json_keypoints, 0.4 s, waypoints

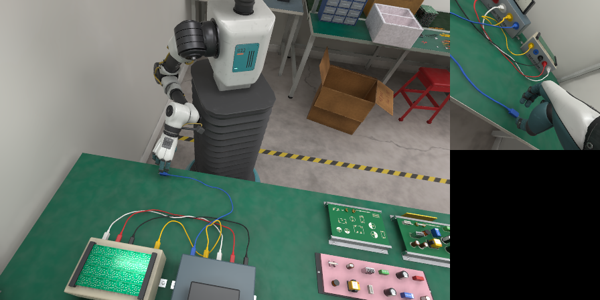R 216 -338 66, -5 -22 -98, 90 -44 5, 29, tips 15 25 124, 24 69 126, 7 68 125, -10 40 66, -21 39 60. Base. Camera 785 -322 870, -58 23 -78, 28 96 8
{"arm": {"points": [221.2, -312.7, 183.0, 193.7, -327.9, 64.6, 237.4, -349.1, 67.2], "thumb": [15.2, 24.8, 124.5], "index": [24.0, 68.5, 125.6], "middle": [6.6, 68.5, 125.5], "ring": [-9.7, 40.0, 66.1], "little": [-21.5, 38.9, 59.6]}, "base": [0.0, 0.0, 0.000]}

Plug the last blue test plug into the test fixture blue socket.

{"arm": {"points": [226.4, -323.6, 131.9, 199.1, -339.3, 13.5, 243.3, -359.5, 16.1], "thumb": [15.5, 25.6, 124.4], "index": [24.1, 69.3, 125.6], "middle": [6.6, 68.4, 125.5], "ring": [-9.7, 39.8, 65.3], "little": [-21.2, 38.8, 59.1]}, "base": [-0.1, 0.0, 0.000]}
